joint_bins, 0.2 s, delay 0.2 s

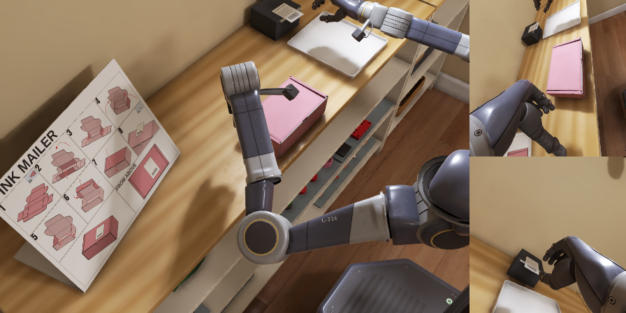R joints 70 57 -83 93 2 -29 55, 649 -349 944, 69 -6 -72, 72 -7 69, 22, tips 15 28 124, 21 66 126, 4 65 126, -13 66 122, -27 68 109. L joints 34 72 -63 81 75 -85 -17, 547 124 933, -8 11 -99, -55 82 14, 62, tips 15 26 115, 21 -51 126, 4 -51 125, -12 -51 122, -28 -85 109. Torso joints 512. Base. Camera 87 763 1816, 38 -49 -79, -78 -63 1

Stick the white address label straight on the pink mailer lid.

128 128 128 128 128 128 128 60 128 128 128 128 128 128 128 128 128 128 128 128 128 128 128 128 128 128 128 128 128 128 152 128 126 129 128 128 128 128 128 128 128 128 128 128 132 128 128 128 128 128
